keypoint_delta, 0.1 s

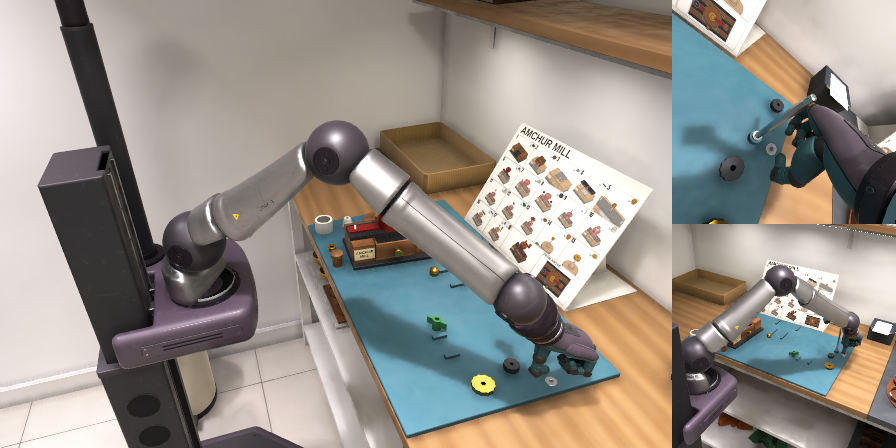R 353 708 644, 0 100 0, 97 0 26, 19, tips 17 23 107, 17 70 108, 6 44 74, -10 40 66, -22 39 59. Base. Camera 748, -3 51 86, 100 5 0

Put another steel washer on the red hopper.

R500503502495500498504500500t500500500i500500500m500500500r500500500l500500499 B500500500
